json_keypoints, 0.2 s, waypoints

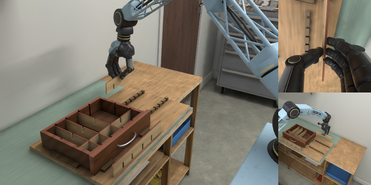R 875 -251 153, 12 3 -99, 98 16 12, 0, tips 0 -14 175, 30 10 178, 0 10 178, -30 10 178. Base. Camera 60 725 700, 52 -73 -45, -81 -59 1
{"arm": {"points": [860.4, -254.1, 272.2, 864.9, -252.5, 151.9, 884.8, -249.4, 154.4], "thumb": [0.0, -13.5, 175.4], "index": [30.3, 10.4, 177.7], "middle": [0.0, 10.1, 178.0], "ring": [-30.3, 10.0, 177.7]}, "base": [0.0, 0.0, 0.000]}

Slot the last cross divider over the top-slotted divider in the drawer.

{"arm": {"points": [852.2, -237.0, 284.2, 854.9, -234.2, 163.8, 874.3, -227.9, 166.1], "thumb": [0.0, 4.7, 166.4], "index": [30.3, 1.4, 174.2], "middle": [0.0, 0.0, 173.7], "ring": [-30.3, 1.2, 174.2]}}
